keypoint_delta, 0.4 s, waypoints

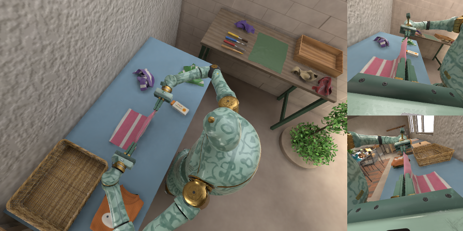R 3 918 478, -42 17 -89, -90 1 43, 4. L -108 917 247, 42 17 89, 91 0 -42, 4. Base. Camera 1148, 11 90 43, 99 -12 0

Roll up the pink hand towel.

R546551479497501501505501498 L545551478497501502505501498 B500499500
